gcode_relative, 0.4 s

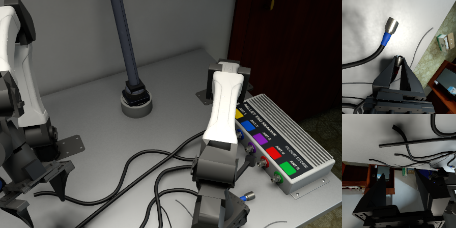R 318 -332 127, 58 22 -79, -46 88 -9, 75. L 477 60 18, 20 23 -95, 94 22 25, 19. Camera 742 -267 747, -63 33 -70, 46 89 0

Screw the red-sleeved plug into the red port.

T2 G91 G1 X-1.2 Y3.8 Z31.5 A0.1 B-1.7 C-0.9 S8.9
